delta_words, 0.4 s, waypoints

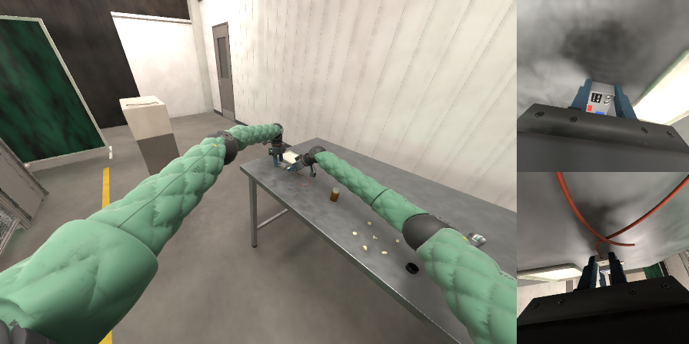R 196 558 871, -48 73 49, -71 0 -70, 21. L 126 558 933, 13 98 -13, 71 0 71, 39. Camera 576, 0 55 83, 100 0 0

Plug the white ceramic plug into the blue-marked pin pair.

R left 7 up 1 away 7 tipaway 0 close 21 L right 1 close 39
